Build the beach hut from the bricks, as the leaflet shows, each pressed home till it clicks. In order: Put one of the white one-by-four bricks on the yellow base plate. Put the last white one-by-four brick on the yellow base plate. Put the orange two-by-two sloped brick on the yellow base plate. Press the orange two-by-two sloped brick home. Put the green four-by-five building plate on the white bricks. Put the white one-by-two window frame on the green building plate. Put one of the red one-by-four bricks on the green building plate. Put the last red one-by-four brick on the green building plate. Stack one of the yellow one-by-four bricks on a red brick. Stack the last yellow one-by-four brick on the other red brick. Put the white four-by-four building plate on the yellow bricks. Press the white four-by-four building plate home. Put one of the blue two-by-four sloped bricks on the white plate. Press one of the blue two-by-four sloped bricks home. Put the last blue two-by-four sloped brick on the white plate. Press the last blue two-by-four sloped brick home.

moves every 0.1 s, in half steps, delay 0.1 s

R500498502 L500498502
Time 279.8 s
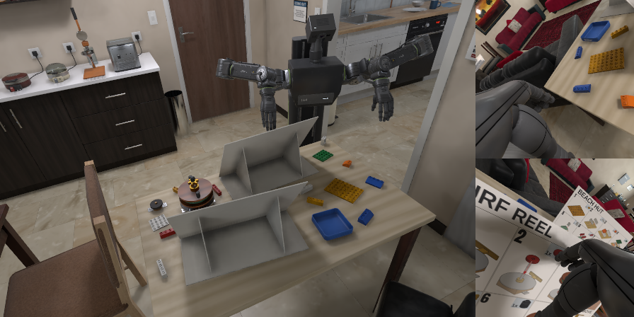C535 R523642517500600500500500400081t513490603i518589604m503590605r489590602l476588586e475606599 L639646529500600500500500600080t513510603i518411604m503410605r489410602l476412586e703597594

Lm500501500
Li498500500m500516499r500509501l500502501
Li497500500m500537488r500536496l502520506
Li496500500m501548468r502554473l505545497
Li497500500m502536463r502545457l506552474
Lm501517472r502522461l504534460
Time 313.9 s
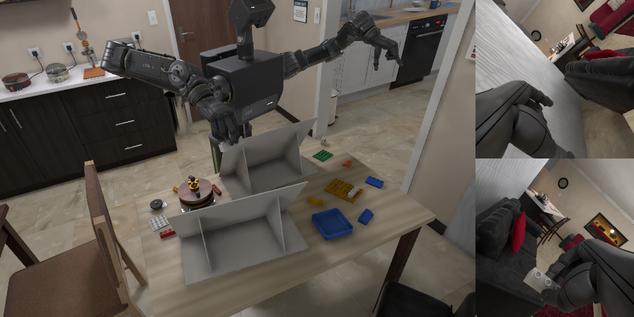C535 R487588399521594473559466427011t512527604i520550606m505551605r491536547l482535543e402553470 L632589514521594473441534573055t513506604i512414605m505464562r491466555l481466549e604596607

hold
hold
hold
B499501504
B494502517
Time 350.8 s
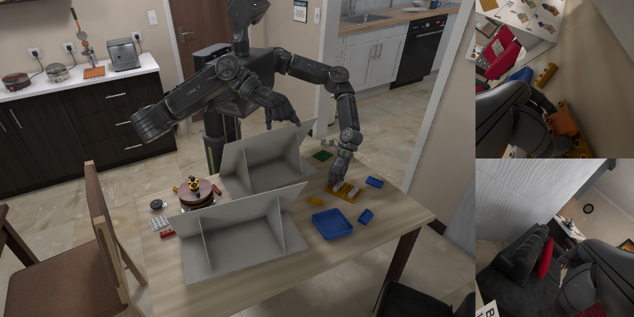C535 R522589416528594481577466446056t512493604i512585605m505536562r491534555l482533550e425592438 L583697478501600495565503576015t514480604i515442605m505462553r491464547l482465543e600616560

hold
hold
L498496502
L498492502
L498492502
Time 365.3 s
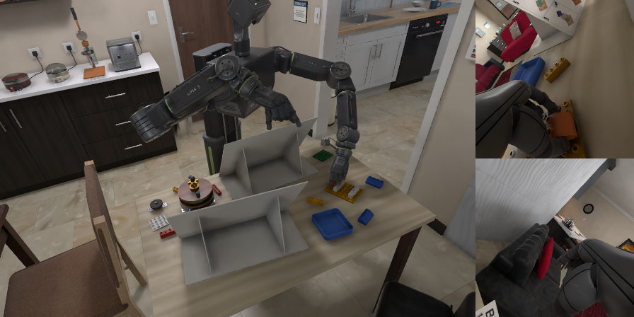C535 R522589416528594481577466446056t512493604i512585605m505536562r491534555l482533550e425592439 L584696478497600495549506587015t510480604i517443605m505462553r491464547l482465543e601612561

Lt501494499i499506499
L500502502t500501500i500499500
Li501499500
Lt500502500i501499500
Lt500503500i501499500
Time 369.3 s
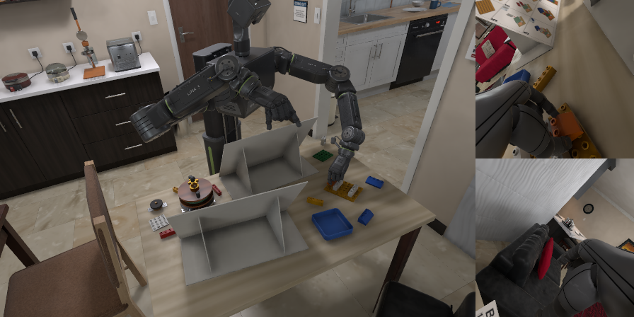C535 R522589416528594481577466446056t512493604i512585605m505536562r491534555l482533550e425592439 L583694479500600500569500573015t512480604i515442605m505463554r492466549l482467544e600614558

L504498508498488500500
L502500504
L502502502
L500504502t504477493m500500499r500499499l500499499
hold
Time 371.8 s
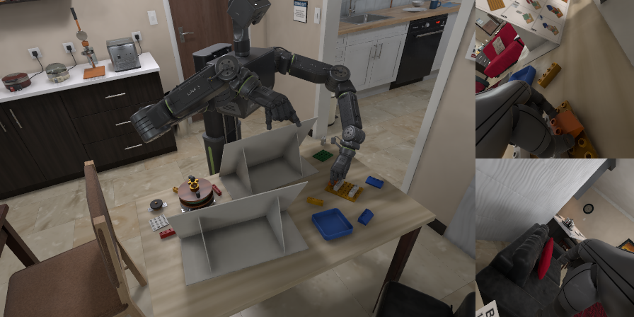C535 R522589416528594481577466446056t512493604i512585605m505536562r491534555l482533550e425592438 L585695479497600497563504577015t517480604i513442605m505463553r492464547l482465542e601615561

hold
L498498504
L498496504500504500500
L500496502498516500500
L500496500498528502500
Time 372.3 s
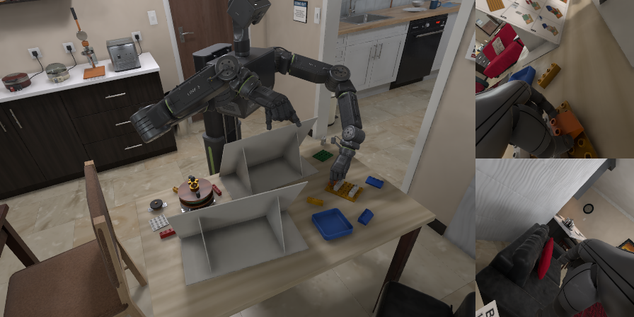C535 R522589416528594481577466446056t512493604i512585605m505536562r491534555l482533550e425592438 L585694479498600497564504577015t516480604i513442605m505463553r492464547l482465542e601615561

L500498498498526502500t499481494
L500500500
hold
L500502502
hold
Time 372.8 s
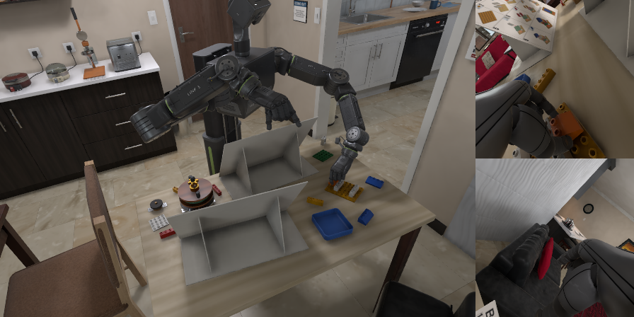C535 R522589416528594481577466446056t512493604i512585605m505536562r491534555l482533550e425592438 L585694479496600497574505568015t514480604i513442605m505463553r492464547l482465542e599618559

hold
hold
L500498502500490500500
L500496502500482500500
hold
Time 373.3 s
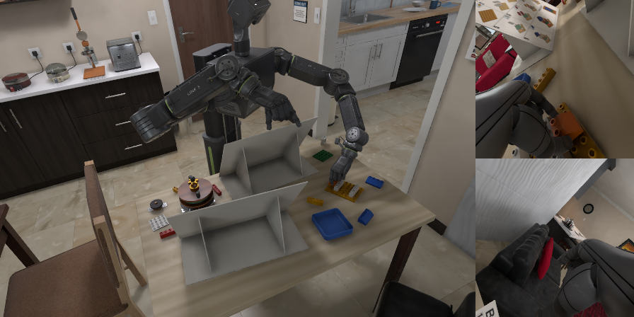C535 R522589416528594481577466446056t512493604i512585605m505536562r491534555l482533550e425592438 L585695479496600497572505570015t514481604i513442605m505463553r492464547l482465542e599618559

L500496504498490500500
L500500504
hold
L500502502500500500500
hold
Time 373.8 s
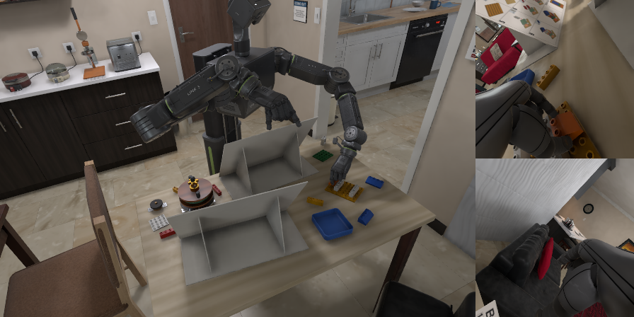C535 R522589416528594481577466446056t512493604i512585605m505536562r491534555l482533550e425592438 L585695479496600496567505574015t514481604i513442605m505463552r492464547l482465542e600617561

hold
hold
L500502502
L500506502
L500510502
L500512504
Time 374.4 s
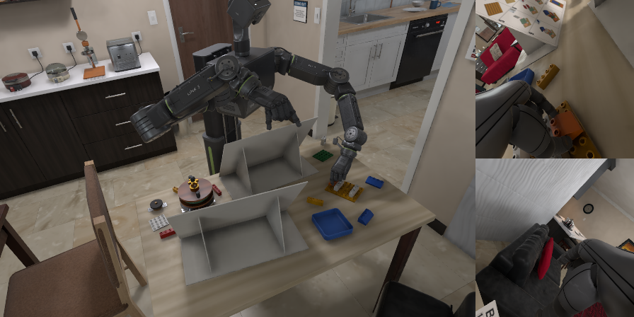C535 R522589416528594481577466446056t512493604i512585605m505536562r491534555l482533550e425592438 L585695479496600496567505574015t514480604i513442605m505463552r492464547l482465542e600618561

L500514504
L500516504
hold
hold
L498504502
L498502502
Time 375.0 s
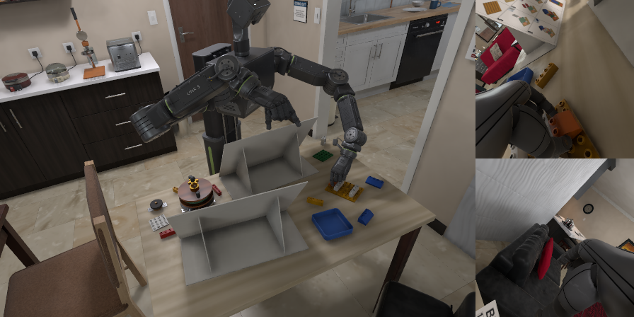C535 R521589416528594481577466446056t512493604i512585605m505536562r491534555l482533550e425592438 L585696479497600496567505574015t514480604i513442605m505463552r492464547l482465542e599619561

L498500502
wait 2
L498506502t501477493i503523492l500500501
L498510502t503465486i505534484m500500501
L498514502t504462482i507537480
L500518502t504461481i507537480
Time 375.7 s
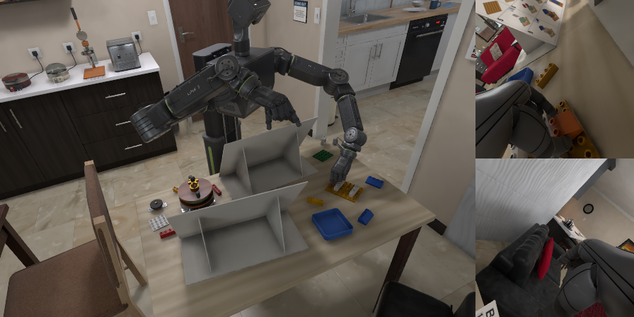C535 R522589416528594481577466446056t512493604i512585605m505536562r491534555l482533550e425592438 L585696479496600496567505574015t514480604i513442605m505463553r492464547l481465543e599619561

hold
L500514502t504461481m500500499
L500508502e500496496
L500500502e502492498
hold
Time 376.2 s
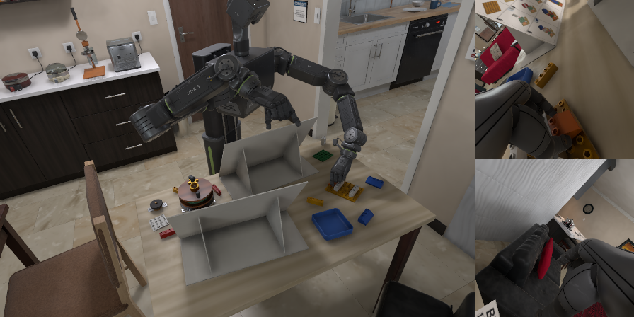C535 R521589417528594481577466446056t512493604i512585605m505536562r491534555l482533550e425592438 L585696479497600496567505574014t513479604i512442605m505463553r492464547l481465543e599619560

L498500502
hold
hold
hold
Lt503469488i505530488
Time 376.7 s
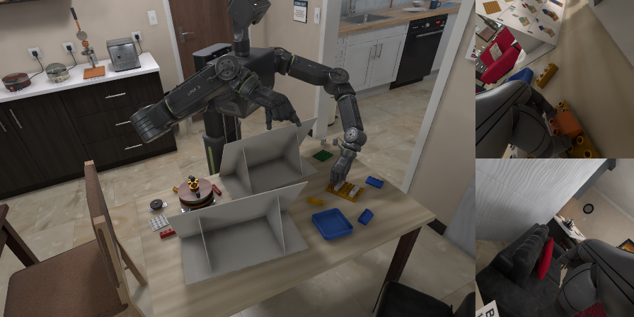C535 R522589416528594481577466446056t512493604i512585605m505536562r491534555l482533550e425592438 L585696479497600496567505574014t513479604i512442605m505463552r492464547l481465543e599618560

Lt501489497i502511497
Lt500501500i500499500
Lt500501500i499499500
L500500502t500502500i499499500
Lt500502500i500498500
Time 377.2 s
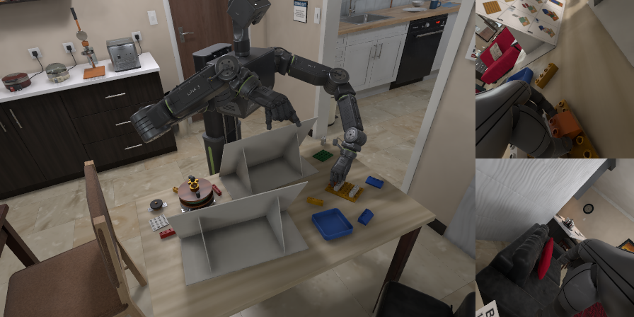C535 R522589416528594481577466446056t512493604i512585605m505536562r491534555l482533550e425592438 L585696479497600496567505574018t513482604i512440605m505463552r492464547l481465543e599618560

Lt500506500i500495500m500500502r500501501l500500501
Lt499509500i500492500m500500505
Li500495500r500502505l500501503
Li500499500m500500505r500501503l501502505
Lt500500501m500500505r500502504
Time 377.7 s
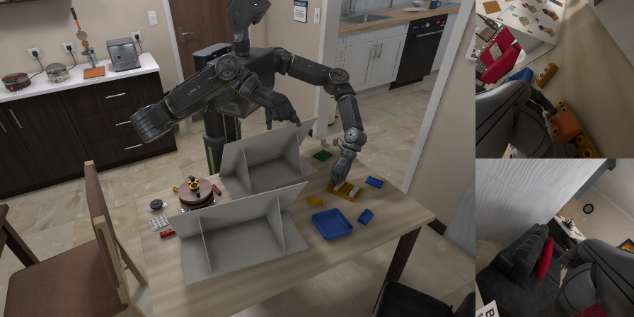C535 R522589416528594481577466446056t512493604i512585605m505536562r491534555l482533550e425592438 L585696479497600496567505574030t512490604i512433605m505463557r492466550l481465545e599618560

Lt500498500i500501500r500502503
L498498504m500501503r500501503
L498496504t500498500l500500501
L498492502
L500478502r500499501
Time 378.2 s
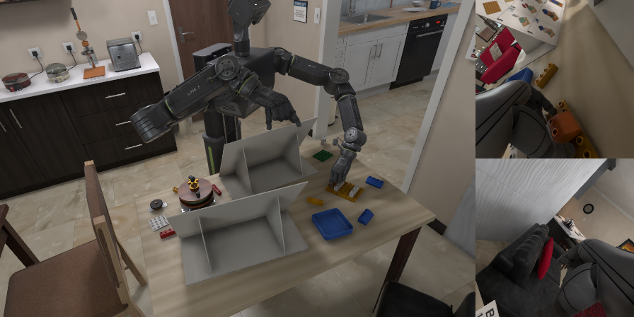C535 R522589416528594481577466446056t512493604i512585605m505536562r491534555l482533550e425592438 L585696479496600496567505574027t512488604i512434605m505464562r492467554l482467549e600618561

L500460502
L500450502
L498452504r500500501
L500466502
hold
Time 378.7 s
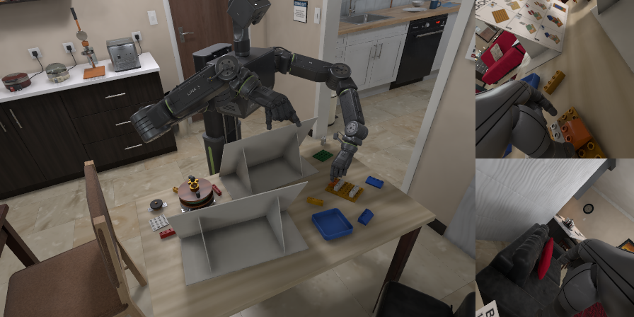C535 R522589416528594481577466446056t512493604i512585605m505536562r491534555l482533550e425592438 L585687479497600496567505574026t512488604i512434605m505464562r492466555l482467549e602612562

L500494502
hold
hold
L506504516502500498500
L514508528504500496500e504490510
L520514536506500494500
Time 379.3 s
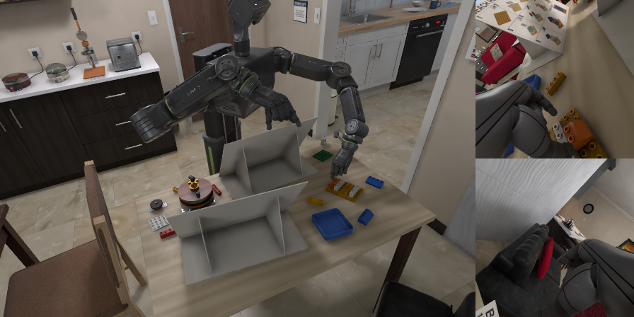C535 R522589416528594481577466446056t512493604i512585605m505536562r491534555l482533550e425592438 L586687480497600497567504574026t512488604i512434605m505464562r492466555l482467549e602612563

L518518532506500494500
L510516522
hold
hold
hold
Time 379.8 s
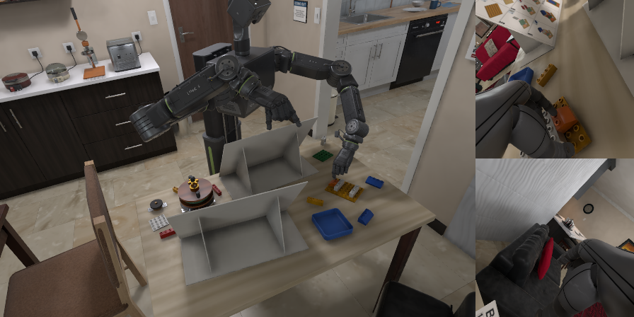C535 R522589416528594481577466446056t512493604i512585605m505536562r491534555l482533550e425591439 L589690484500600500567500574026t512488604i512434605m505464562r492466555l482467549e603611565

hold
L502502502
L502506502
L502512502
L500516504
L498520504
L498520502
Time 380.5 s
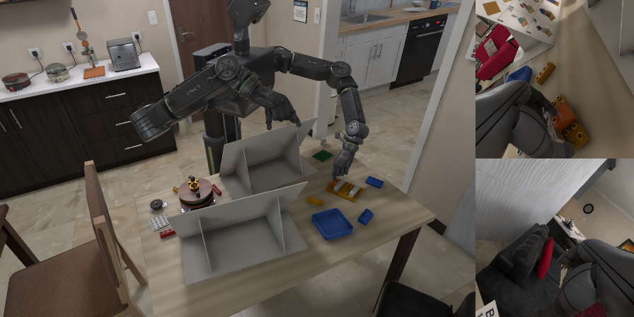C535 R522589416528594481577466446056t512493604i512585605m505536562r491534555l482533550e425591439 L589692485500600500567500574026t512488604i512434605m505464562r492466555l482467549e602612565

L500522502
L500526504
L502526504i500498501
L502522504i501497502
L502506504
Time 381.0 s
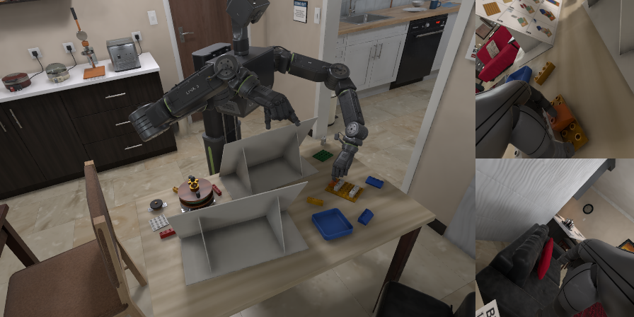C535 R521589417528594481577466446056t512493604i512585605m505536562r491534555l482533550e425591439 L589693484499600498567502574025t512488604i512436604m505464562r492466555l482467549e602615565

L502488506i501496502
L500466504e510464500
L498448504i500496501
L496452504i499500500
Li499502499
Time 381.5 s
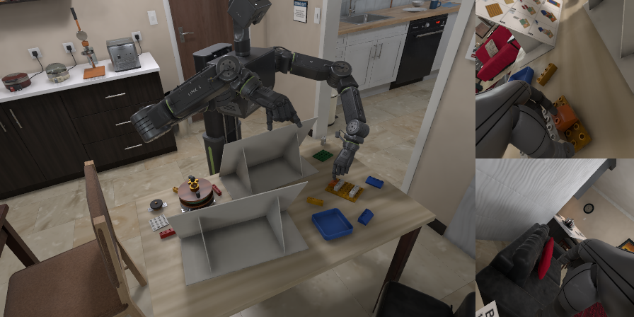C535 R522590416528594481577466446056t512493604i512585605m505536562r491534555l482533550e425592438 L589689484500600500567500574028t512488605i513432606m505464562r492466555l482467549e603610565

Li500502499
L502498502
hold
L500498502
Lt500502501i500497501
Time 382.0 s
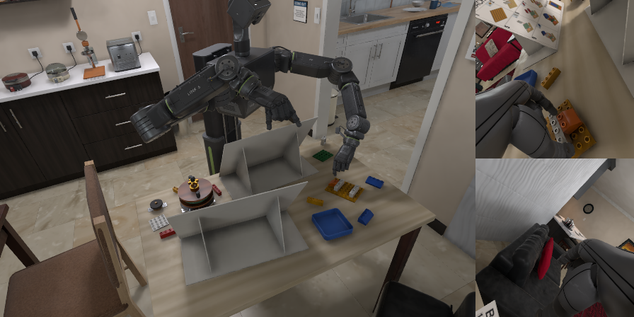C535 R522589416528594481577466446056t512493604i512585605m505536562r491534555l482533550e425592438 L589686484500600500567500574027t512488605i513433605m505464562r492466555l482467549e604608566

Lt500509501i499490501
Lt500517500i500483500
Lt500519498i500482498
Lt501514498
hold
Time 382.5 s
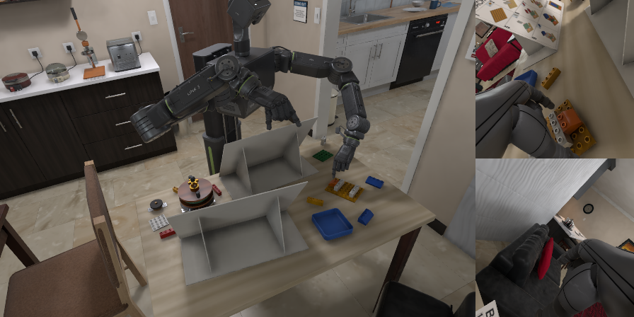C535 R522589416528594481577466446056t512493604i512585605m505536562r491534555l482533550e425592438 L589686485500600500567500574050t512503605i512416605m505464562r492466555l482467549e604608566

Lt500503499
hold
L498498506
L496500522500502500500
L496502544500504500500t500493501i500503501
L495504574500508500500t500490499i500508500
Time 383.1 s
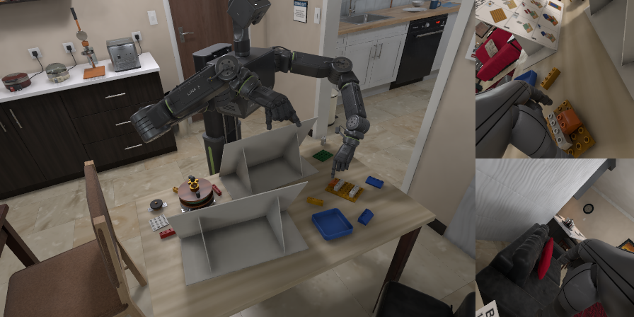C535 R522589416528594481577466446056t512493604i512585605m505536562r491534555l482533550e425592438 L589686485500600500568500574060t513510603i512412604m505464562r492466555l482467549e604608566

L491506598500510500500t500486493i500512494e515490576
L489508614500512500500t500487487i500512489e513488590
L487508622500512500500t500490488i500510487e509486594
L487508626500512502500t501489493i501510492
L485508626502512502500t501489497i501511496
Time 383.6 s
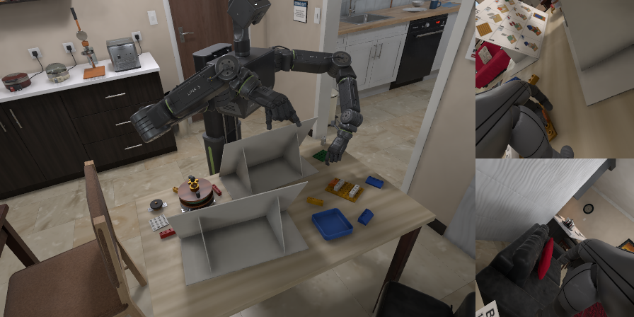C535 R522589416528594481577466446056t512493604i512585605m505536562r491534555l482533550e425592439 L587687505501600500573500569033t513492593i513429595m505464562r492466555l482467549e607606583

L487508622502512502500t501490499i501510499
L487508612502512500500i500502499
L491508590500510500500t500493498i501508497m500500498r500500498l501500499
L493506566500508502500t500502500i501504500m500499500r499500500l500500501e488498548
L496504538t500502500i500504501m500500501
